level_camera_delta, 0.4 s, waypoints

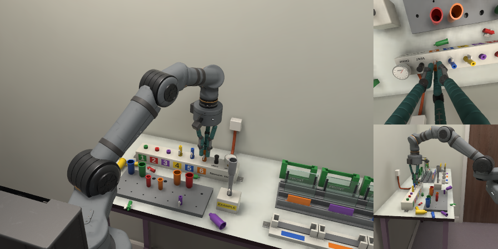R 84 731 1063, -1 100 0, -96 -1 -27, 12. Base. Camera 1641, 1 50 87, 100 -2 0

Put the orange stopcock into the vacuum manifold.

R500515500500500500489 B500500500
